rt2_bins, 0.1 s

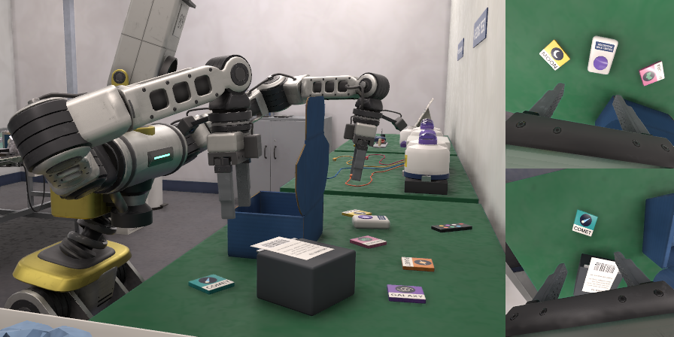R 369 -244 143, 7 1 -100, -5 100 1, 82. L 502 254 129, -16 -3 -99, 16 -99 1, 84. Base. Camera 656 -1071 332, -30 94 -15, 95 30 0

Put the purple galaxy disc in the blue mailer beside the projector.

0 128 128 128 128 128 128 65 135 126 116 127 131 129 59 128 128 128
